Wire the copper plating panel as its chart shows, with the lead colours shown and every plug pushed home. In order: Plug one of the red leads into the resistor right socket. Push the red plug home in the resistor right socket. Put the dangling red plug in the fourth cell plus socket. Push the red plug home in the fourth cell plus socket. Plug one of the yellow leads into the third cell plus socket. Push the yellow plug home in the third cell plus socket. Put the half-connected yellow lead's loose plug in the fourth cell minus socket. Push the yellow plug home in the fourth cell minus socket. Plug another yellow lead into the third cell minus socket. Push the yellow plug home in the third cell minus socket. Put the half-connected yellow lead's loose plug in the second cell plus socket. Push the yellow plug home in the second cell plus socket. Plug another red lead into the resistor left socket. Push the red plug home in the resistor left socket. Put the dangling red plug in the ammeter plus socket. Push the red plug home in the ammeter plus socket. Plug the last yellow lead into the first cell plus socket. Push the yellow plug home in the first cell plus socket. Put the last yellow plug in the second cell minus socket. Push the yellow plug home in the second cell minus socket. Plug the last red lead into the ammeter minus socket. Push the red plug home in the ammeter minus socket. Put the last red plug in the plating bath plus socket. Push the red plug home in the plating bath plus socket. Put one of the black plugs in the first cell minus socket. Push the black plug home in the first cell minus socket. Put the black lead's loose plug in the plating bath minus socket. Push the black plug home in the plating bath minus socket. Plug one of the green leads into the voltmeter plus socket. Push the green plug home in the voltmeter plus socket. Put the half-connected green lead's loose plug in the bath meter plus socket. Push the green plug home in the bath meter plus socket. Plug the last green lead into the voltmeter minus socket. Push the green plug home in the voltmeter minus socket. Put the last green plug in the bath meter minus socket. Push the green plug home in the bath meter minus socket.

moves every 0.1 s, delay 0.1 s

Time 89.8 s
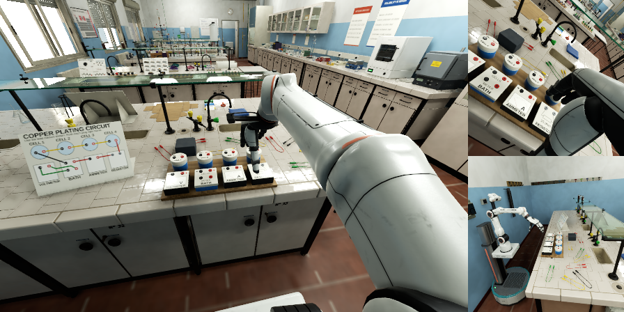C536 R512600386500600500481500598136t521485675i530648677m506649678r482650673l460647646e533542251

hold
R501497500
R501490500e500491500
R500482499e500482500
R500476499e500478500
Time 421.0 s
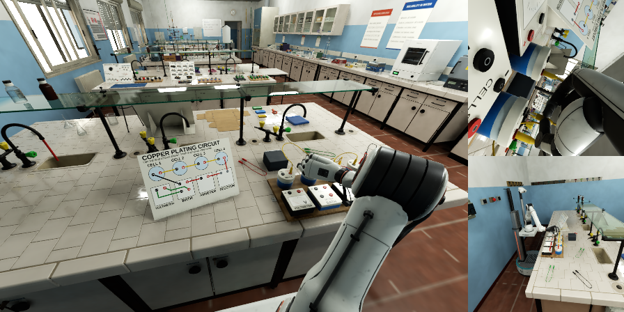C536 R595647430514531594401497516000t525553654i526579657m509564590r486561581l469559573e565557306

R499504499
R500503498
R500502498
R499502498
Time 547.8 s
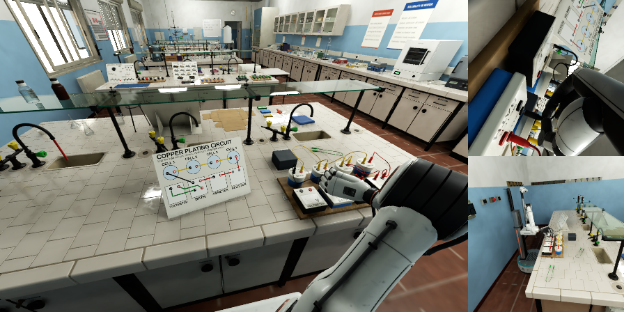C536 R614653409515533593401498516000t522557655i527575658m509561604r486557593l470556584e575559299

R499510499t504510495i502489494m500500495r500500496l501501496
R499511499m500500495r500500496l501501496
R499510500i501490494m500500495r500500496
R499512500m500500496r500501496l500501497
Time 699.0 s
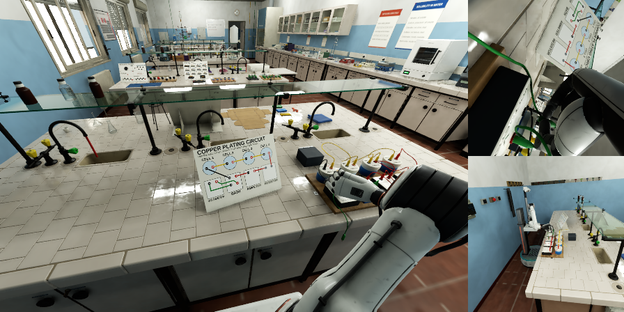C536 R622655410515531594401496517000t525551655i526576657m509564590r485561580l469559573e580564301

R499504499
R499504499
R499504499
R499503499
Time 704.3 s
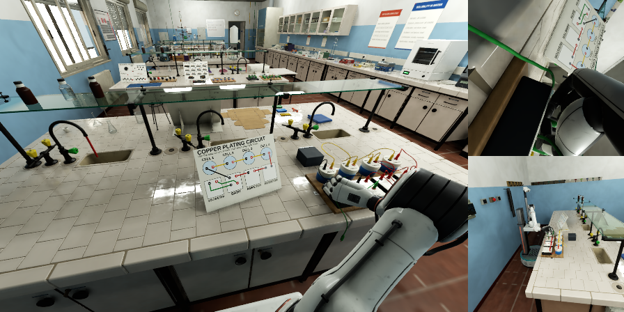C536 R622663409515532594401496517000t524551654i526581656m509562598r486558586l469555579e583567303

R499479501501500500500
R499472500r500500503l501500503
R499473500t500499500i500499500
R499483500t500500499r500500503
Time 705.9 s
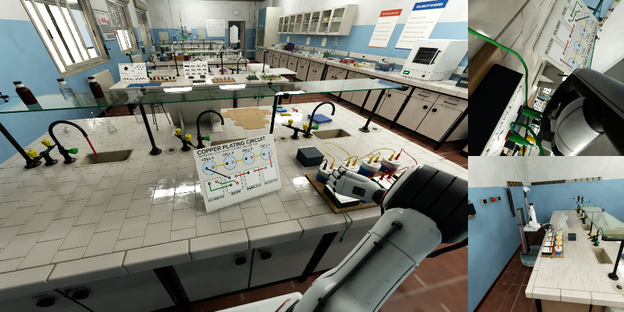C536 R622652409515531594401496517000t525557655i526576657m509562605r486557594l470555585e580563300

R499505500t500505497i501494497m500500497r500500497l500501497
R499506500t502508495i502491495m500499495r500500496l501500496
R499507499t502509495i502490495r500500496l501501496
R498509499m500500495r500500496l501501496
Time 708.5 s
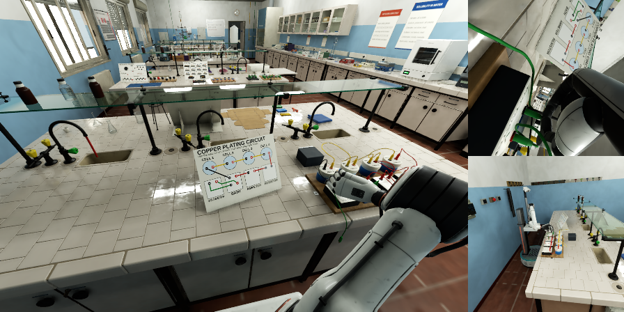C536 R623654409515530594402496517000t525555653i526578656m509562596r486559583l469558577e581564301

Rt500491501i499509501
Rm500500503r500499506l501499503
Rm500500503r500500502
Rm500500503
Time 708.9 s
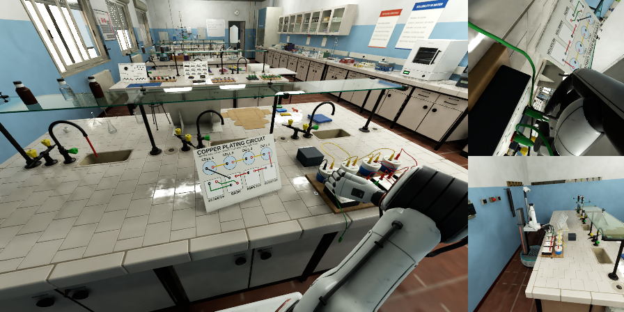C536 R623654410515530594402496517007t525546654i525587657m509562602r486557594l470555584e581564301

R499498495m500500503
R498496488
R496494478
R495492469
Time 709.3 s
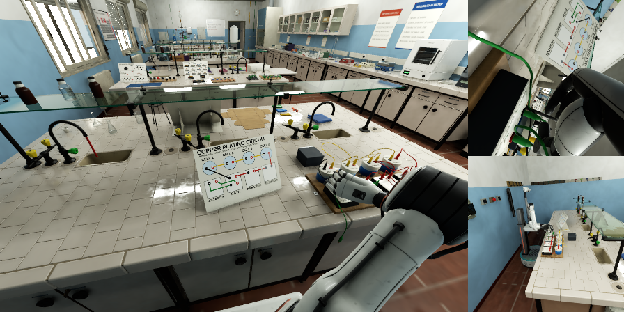C536 R622653404515530594402496517007t525546654i525587657m509561605r486557594l470555584e579562298

R494481459500499500500
R493468450499498500500
R497459450498495498500
R504458457495491497500
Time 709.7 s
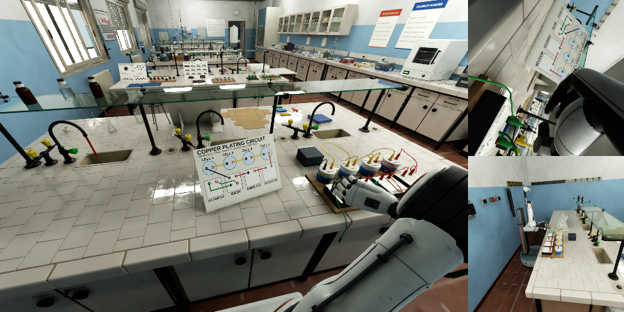C536 R620641385513530594401498514007t525546654i525587657m509562605r486557594l470555584e571553286

R512484464493488497500
R516525469493487498500
R516555473494488499500
R514565476496490500500
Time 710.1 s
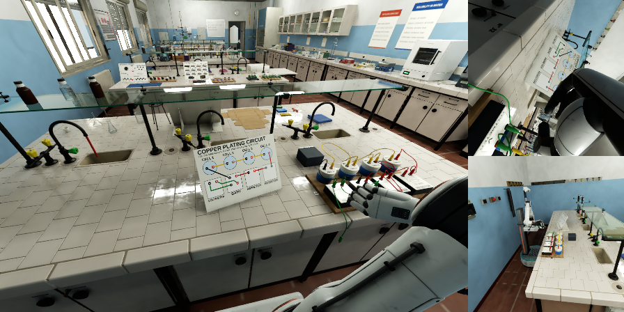C536 R625647370498539592400502497007t525546654i525587657m509562605r486557594l470555584e580557285

R511567480497492500500
R508569483497493500500
R506568487497495500500
R504567490498496500500
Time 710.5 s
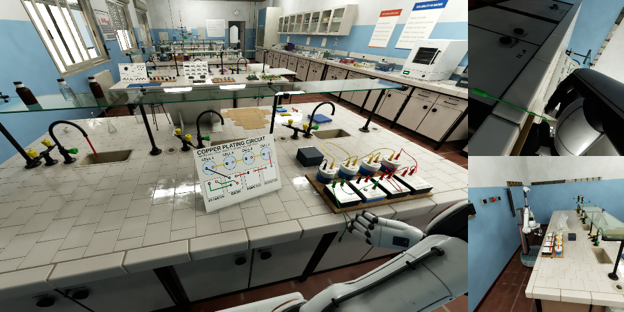C536 R629677362487541590401501485007t525546654i525587657m509562605r486557594l470555584e597574289

R503559492498497499500
R503549493498498499500
R502539494498499499500
R500531495
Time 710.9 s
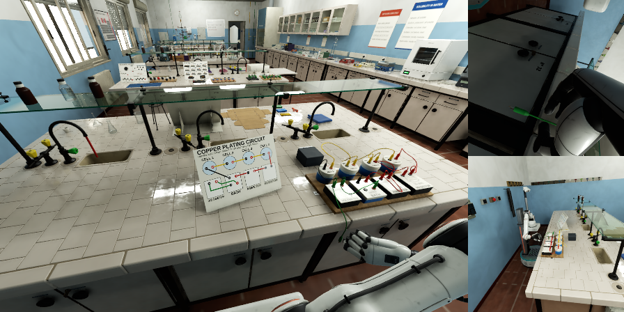C536 R630701359482542589402500480007t525546654i525587657m509562605r486557594l470555584e607590291

R499519497499500499500
R500507499
hold
hold
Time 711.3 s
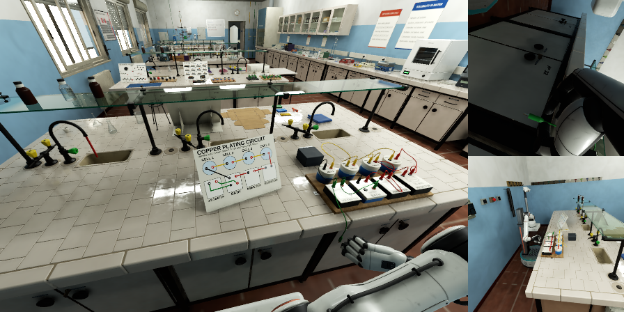C536 R630704358482543589402501480007t525546654i525587657m509562605r486557594l470555584e608593291

R498500501
R494504507
R491509513
R490510515501500499500
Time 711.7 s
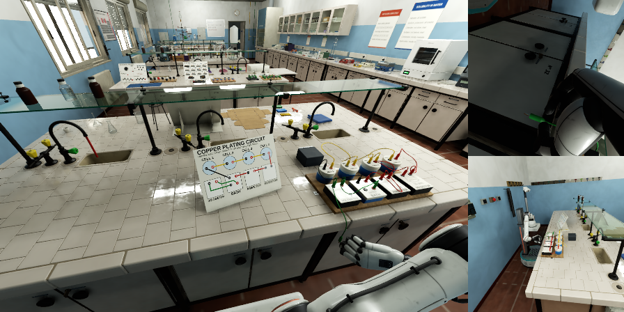C536 R627707362483543589402501480007t525546654i525587657m509562605r486557594l470555584e608594293

R491508514
R493506510
R495503507
R497501503
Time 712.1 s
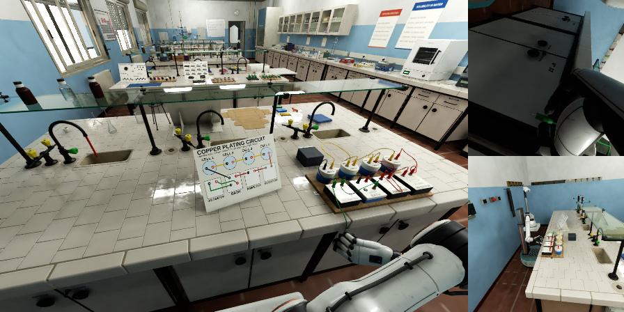C536 R625709366483542589402502480007t525546654i525587657m509562605r486557594l470555584e608595296

hold
hold
hold
R499499500t500505500i500495500
hold
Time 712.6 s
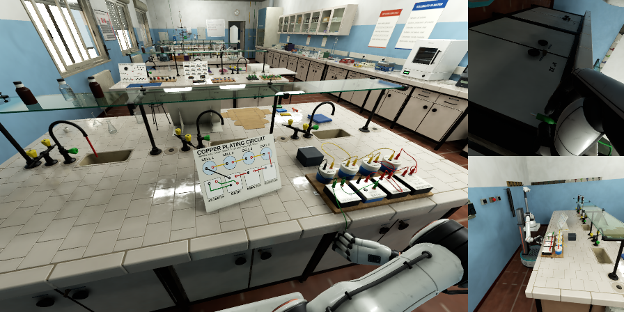C536 R625710366483542589402502480005t525547654i525586657m509562605r486557594l470555584e608595296

Ri501495500
Rt500503500i501495500
Ri501495500
Rt500498500i500499499
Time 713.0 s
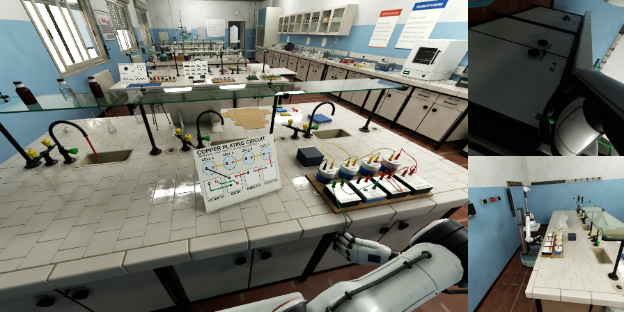C536 R625710366483542589402502480000t524551655i526580658m509562605r486557594l470555584e608595296

Rt500502498i500497497m500500499r500500499
Rt501506496i501494496m500500496r500500496l500501497
Rt501509496i501493496m500500495l501501496
Rm500500495r500500496l501501496
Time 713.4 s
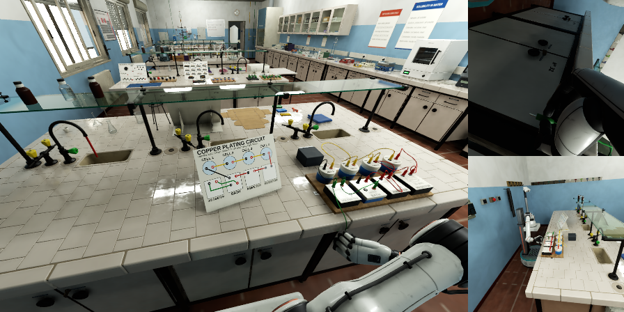C536 R625710366483542589402502480000t525552653i526579655m509562601r486557590l470556581e608595296

Ri501493497m500500495r500500496l501501496
Rm500500496r500500496
Rm500500496r500501496l500501497
Rt501508497m500500496r500501496l500501497
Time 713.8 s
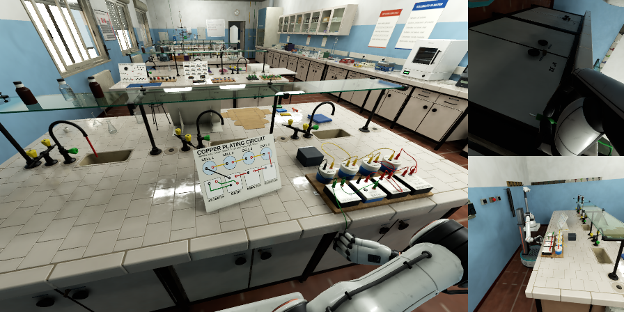C536 R625710366483542589402502480000t524552654i526578656m509562595r486557585l470558577e608595296

Rm500500496r499501496l500501497
Rm500500496r499501496l500501497
hold
R501497497i501492497m500502498r500502498l500501498
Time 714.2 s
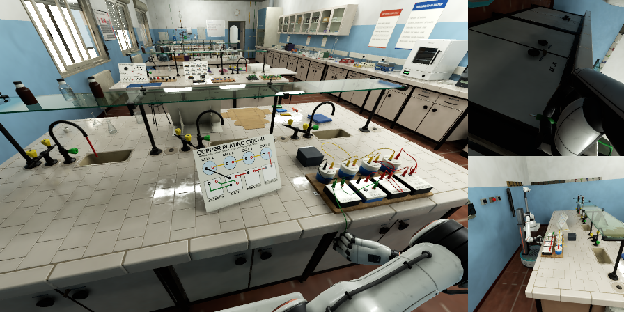C536 R625710366483542589402502480000t524553654i526579656m509562590r486558581l469559573e608595296

R503494492
R506488486500501500500
R509481480m500501499r499502499
R514468478499503499500
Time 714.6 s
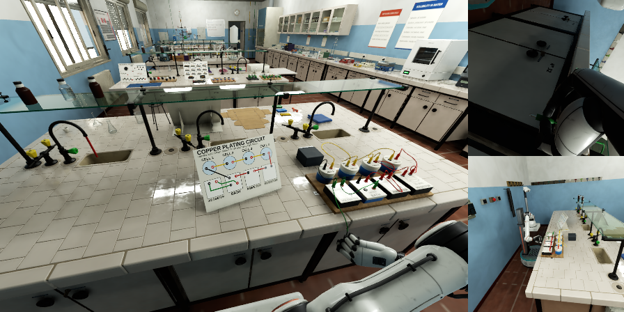C536 R628705361484542589402502482000t524552654i526578657m509564589r486560580l469559572e607591292

R520452479499504499500
R524441486498506499500
R525437497498507500500
R524437511499507500500
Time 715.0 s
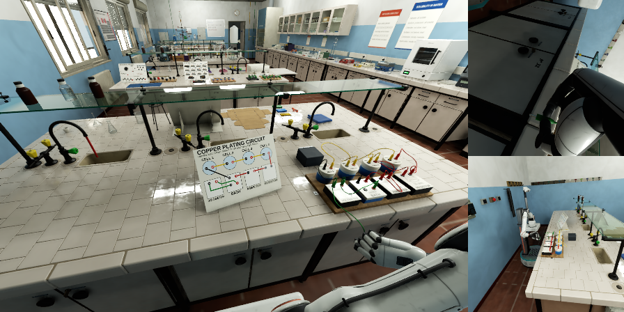C536 R639681355493545589400503491000t524552654i526578657m509564589r485561579l469560572e601577285

R524439523500508500500
R523442531501508501500
R522444535502508501500
R521448538503508502500
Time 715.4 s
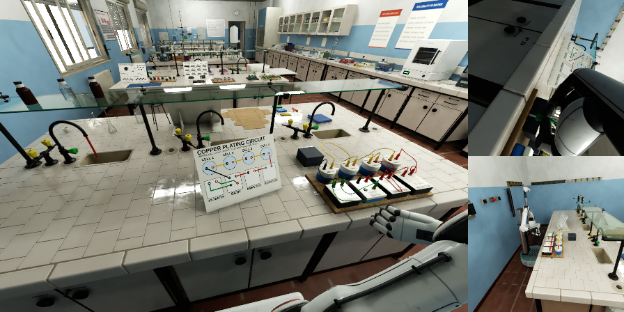C536 R650656367503546589400502503000t524552654i526578657m509564589r485561579l469560572e594570286

R519452543504508502500
R516461550505507502500
R510475556505506502500
R506492554505506502500
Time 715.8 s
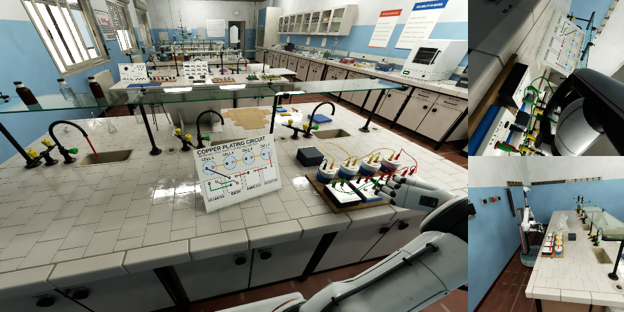C536 R658640389510543590401497512000t524552654i526578657m509564589r485561579l469560572e594573293

R502506545505505501500
R500515532504503501500
R499520521503503500500
R499516510502502500500
